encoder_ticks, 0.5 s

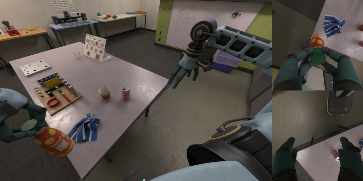R joints 12 103 4 112 -72 100 113, 373 -414 1115, 0 0 -100, 0 100 0, 112, tips 19 -66 131, 19 66 131, -19 66 131, -19 -66 131. L joints 109 55 -81 118 -68 106 26, 375 187 1147, -1 0 -100, 74 -67 -1, 16, tips 19 16 130, 19 -16 130, -19 -12 130, -19 12 130. Torso joints 722. Base. Camera 126 -36 1425, 64 -31 -70, -43 -90 0
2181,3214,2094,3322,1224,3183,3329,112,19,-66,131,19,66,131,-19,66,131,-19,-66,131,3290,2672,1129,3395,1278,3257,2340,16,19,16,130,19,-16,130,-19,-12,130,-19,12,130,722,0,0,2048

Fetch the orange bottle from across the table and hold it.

2181,3214,2093,3321,1224,3183,3328,112,19,-66,131,19,66,131,-19,66,131,-19,-66,131,3291,2670,1130,3393,1280,3259,2340,0,17,-9,117,23,21,104,-15,15,114,-15,-16,113,723,-1,37,2039
